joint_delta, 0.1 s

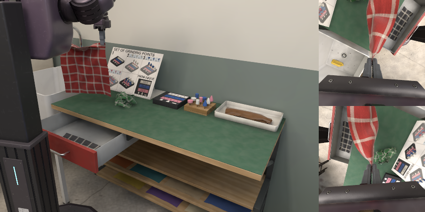R joints 127 30 -117 109 -73 27 73, 453 -117 1188, 0 0 -100, 100 5 0, 2. L joints 127 30 -117 110 -72 27 80, 446 113 1188, 0 0 -100, -100 -4 0, 2. Torso joints 876. Base. Camera -856 -659 1404, 91 16 -38, 18 -98 2

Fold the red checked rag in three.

R499499500500500499500498 L500500500502500499502498
